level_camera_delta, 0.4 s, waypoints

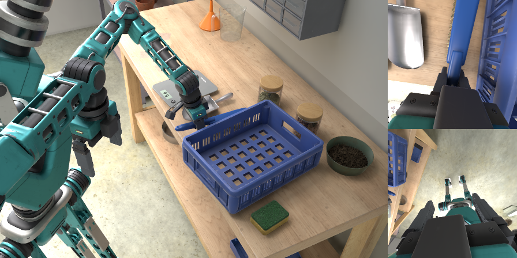R -203 654 637, 0 100 0, -43 0 -90, 94. L 15 967 1069, 19 98 9, 41 0 -91, 26. Camera 1008, 0 67 74, 100 0 0

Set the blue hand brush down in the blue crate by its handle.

R500500500 L499488500500500500474
